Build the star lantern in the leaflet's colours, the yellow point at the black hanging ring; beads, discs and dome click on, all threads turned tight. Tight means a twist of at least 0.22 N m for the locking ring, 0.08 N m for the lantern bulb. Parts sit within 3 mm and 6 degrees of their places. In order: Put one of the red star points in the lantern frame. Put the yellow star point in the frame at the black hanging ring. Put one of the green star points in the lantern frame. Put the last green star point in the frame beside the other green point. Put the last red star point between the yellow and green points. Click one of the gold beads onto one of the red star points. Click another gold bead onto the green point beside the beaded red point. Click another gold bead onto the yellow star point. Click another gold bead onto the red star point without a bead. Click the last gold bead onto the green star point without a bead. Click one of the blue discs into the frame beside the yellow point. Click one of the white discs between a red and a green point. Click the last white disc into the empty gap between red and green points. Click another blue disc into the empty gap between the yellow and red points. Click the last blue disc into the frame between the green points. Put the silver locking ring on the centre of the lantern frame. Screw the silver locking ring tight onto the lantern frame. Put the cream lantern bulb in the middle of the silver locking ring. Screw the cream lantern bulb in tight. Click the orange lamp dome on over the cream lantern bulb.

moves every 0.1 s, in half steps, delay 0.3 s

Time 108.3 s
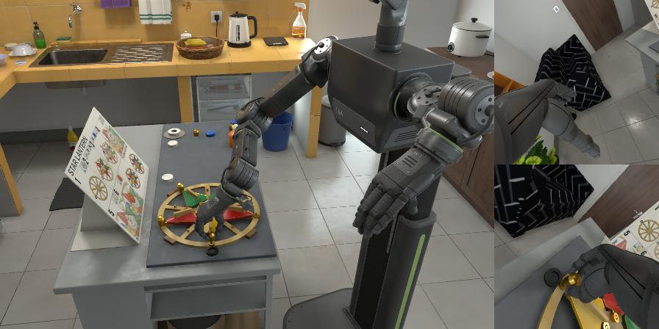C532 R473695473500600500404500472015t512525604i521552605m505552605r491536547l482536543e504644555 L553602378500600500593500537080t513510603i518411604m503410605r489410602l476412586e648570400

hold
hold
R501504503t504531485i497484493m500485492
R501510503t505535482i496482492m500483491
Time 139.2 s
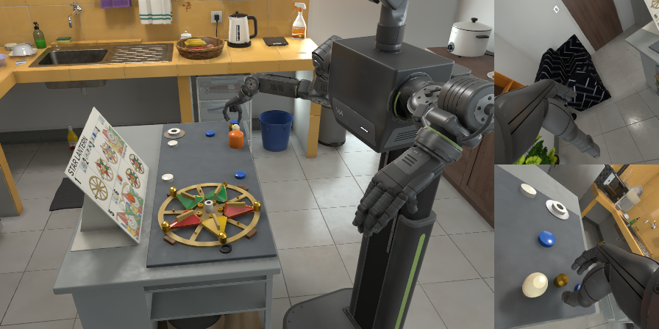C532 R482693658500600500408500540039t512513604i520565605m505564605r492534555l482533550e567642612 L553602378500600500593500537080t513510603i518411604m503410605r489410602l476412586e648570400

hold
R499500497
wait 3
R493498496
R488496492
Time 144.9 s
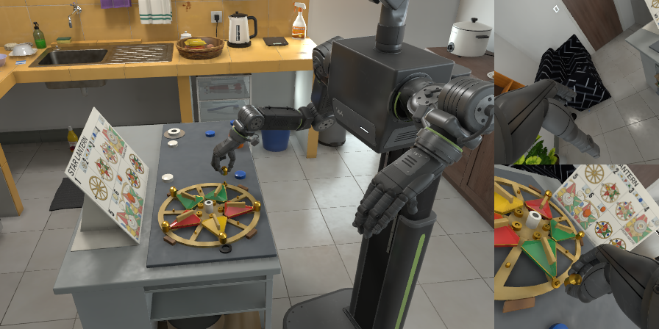C532 R479690549500600500404500473014t512525604i521549605m505553605r491536547l482535543e564659593 L553602378500600500593500537080t513510603i518411604m503410605r489410602l476412586e648570400

hold
hold
hold
R501498503
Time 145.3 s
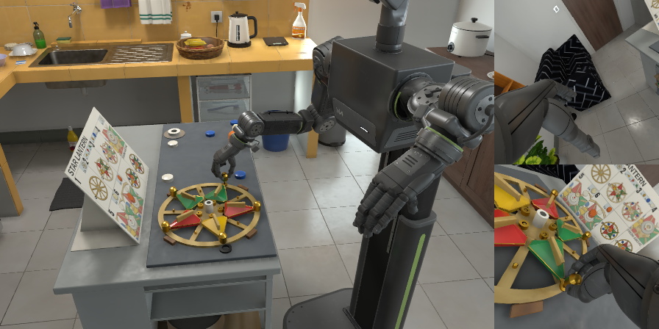C532 R479694547500600500404500472014t512525604i521549605m505553605r491536547l482535543e564660592 L553602378500600500593500537080t513510603i518411604m503410605r489410602l476412586e648570400

hold
R499498504
hold
R501500503
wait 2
R502502501
R503504502
R503506502
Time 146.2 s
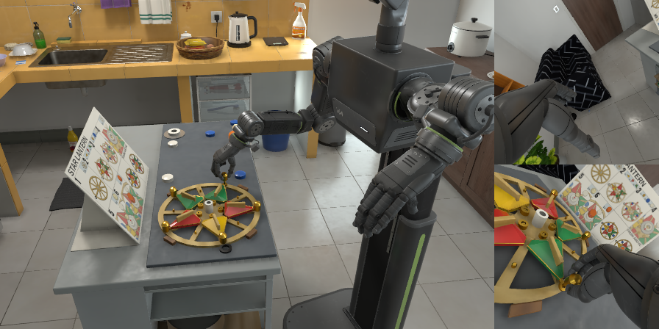C532 R479693547500600500404500471014t512525604i521549605m505553605r491536547l482535543e564659592 L553602378500600500593500537080t513510603i518411604m503410605r489410602l476412586e648570400

R502506501
R502508501
R502510501
R502510501
R502510501
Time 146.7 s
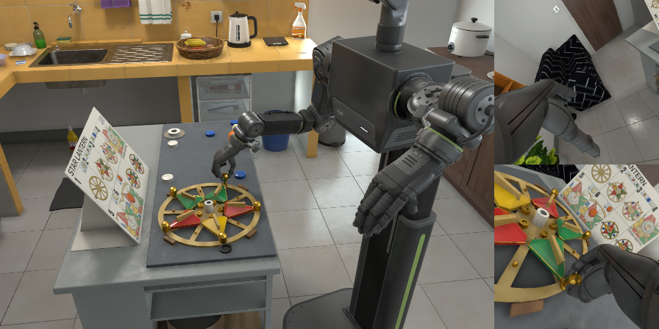C532 R479694547500600500404500471014t512525604i521549605m505553605r491536547l482535543e565659592 L553602378500600500593500537080t513510603i518411604m503410605r489410602l476412586e648570400

hold
hold
hold
hold
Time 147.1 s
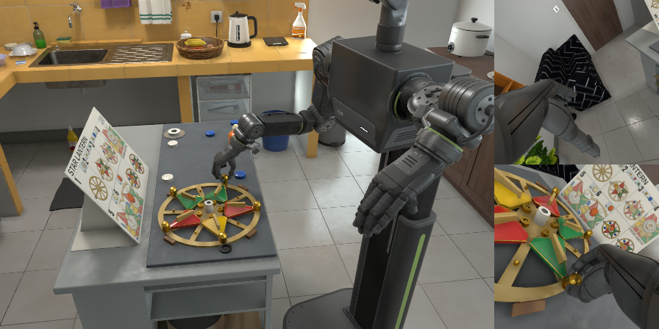C532 R479696547500600500404500471014t512525604i521549605m505553605r491536547l482535543e565660592 L553602378500600500593500537080t513510603i518411604m503410605r489410602l476412586e648570400

R501502503
R501506503
R501508503
R502508501t504522492i497487495
R502506501
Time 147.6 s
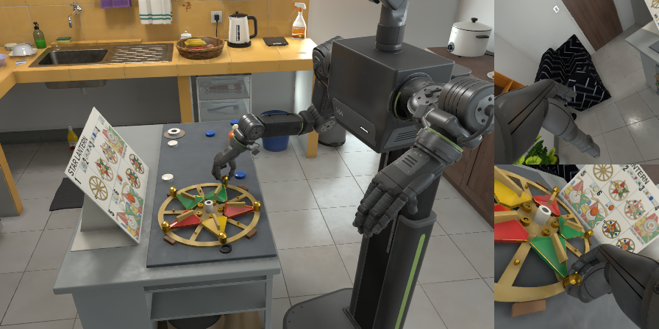C532 R479696547500600500404500471014t512525604i521549605m505553605r491536547l482535543e565660592 L553602378500600500593500537080t513510603i518411604m503410605r489410602l476412586e648570400

hold
hold
hold
hold
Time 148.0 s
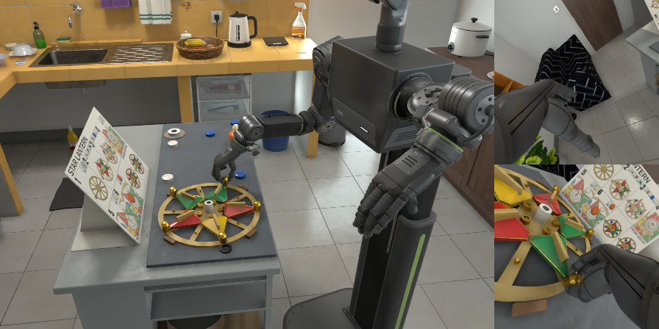C532 R479697547500600500404500471014t513525604i521549605m505553605r491536547l482535543e566660592 L553602378500600500593500537080t513510603i518411604m503410605r489410602l476412586e648570400

hold
Rt501512497i498493498m500495498
Rt501500500i500499500m500499500
Rt500499500i500501500m500501500
Rt500499500i500501500m500501500
Rt500499500i500502500m500502500
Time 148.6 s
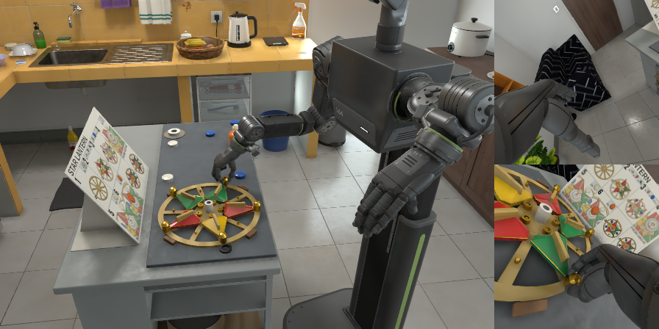C532 R479698547500600500404500471014t513525604i521550606m505553605r491536547l482535543e566660592 L553602378500600500593500537080t513510603i518411604m503410605r489410602l476412586e648570400

Rt500498500i500503500m500503500
Rt500495500i500509499m500506500r500500501l500500502
Rt500496500i499508499r500498505l500499503
Rt500498500i499505499m500502500l501498505
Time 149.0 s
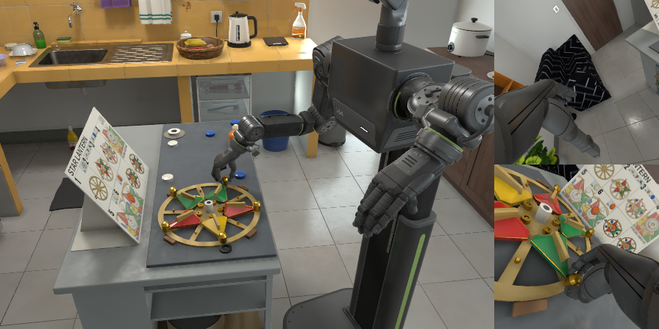C532 R479698547500600500404500471018t513523604i521552606m505555605r491536547l482535543e566660592 L553602378500600500593500537080t513510603i518411604m503410605r489410602l476412586e648570400

Ri499501500r500499503l500499503
Rr500500502l500500503
Rr500500502l500500502
R499490502
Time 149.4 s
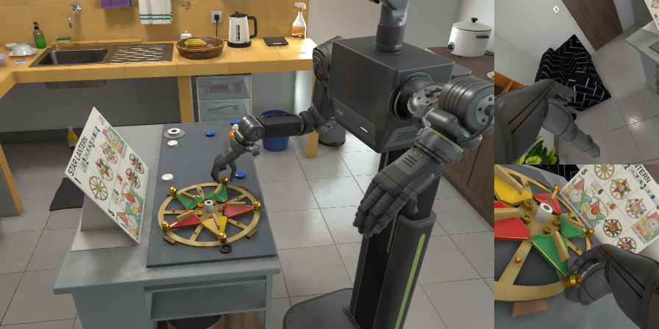C532 R479698547500600500404500471029t513519604i520560605m505561605r492534551l482534546e566660592 L553602378500600500593500537080t513510603i518411604m503410605r489410602l476412586e648570400

R499476502r500500502l500500501
R499462502r500500502l500500501
R502454501
R502460501
R502472501
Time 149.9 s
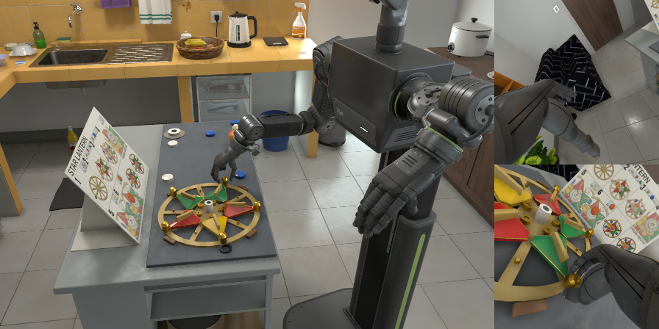C532 R479697547500600500404500471028t513519604i520559605m505560605r492534554l482533549e565660592 L553602378500600500593500537080t513510603i518411604m503410605r489410602l476412586e648570400

hold
hold
hold
hold
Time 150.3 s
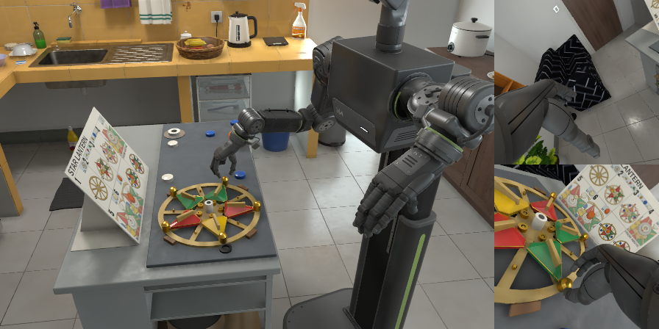C532 R479690547500600501404500472028t513519604i520559605m505560605r492534555l482533550e564659593 L553602378500600500593500537080t513510603i518411604m503410605r489410602l476412586e648570400

R499500504t500505500i500495500m500496500
R501500506
Rt500505500i500495500m500496500
Rt500504500i500495500m500496500
Rt500504500i500495500m500496500
